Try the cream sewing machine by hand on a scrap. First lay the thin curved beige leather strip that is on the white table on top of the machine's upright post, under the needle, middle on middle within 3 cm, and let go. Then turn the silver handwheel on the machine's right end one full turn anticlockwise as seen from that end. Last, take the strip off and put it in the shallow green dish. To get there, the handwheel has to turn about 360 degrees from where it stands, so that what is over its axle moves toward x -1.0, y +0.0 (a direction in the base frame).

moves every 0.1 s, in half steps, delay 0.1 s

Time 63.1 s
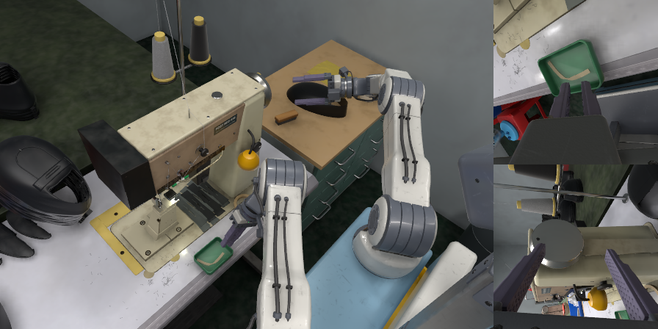C549 R552687496404526512526597497080e601633426 L503756391459589480580546539014e527639362

L523406511494510513540
L520416509494508513540
L514442507496506509535
hold
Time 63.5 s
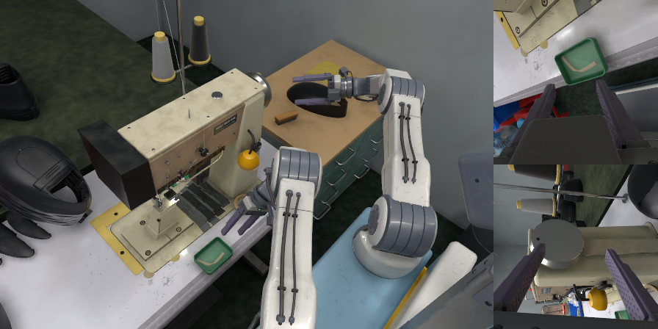C549 R552687496404526512526597497080e601633426 L507740394451585480578553533069e532629359

L504488502
hold
hold
hold
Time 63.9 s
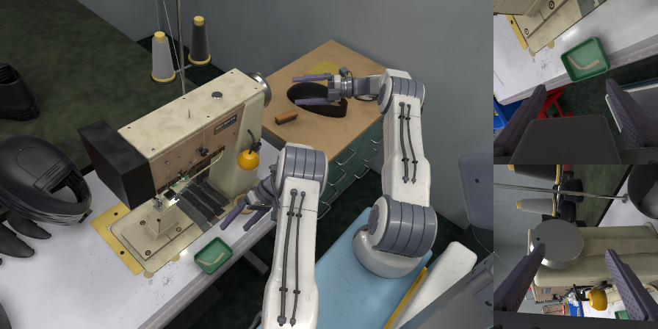C549 R552687496404526512526597497080e601633426 L508737394449584480578555532079e533628359

hold
hold
hold
hold
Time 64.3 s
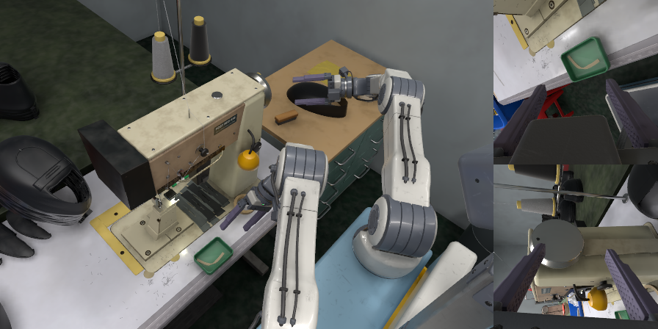C549 R552687496404526512526597497080e601633426 L508737394449584479578555532079e533628359

hold
hold
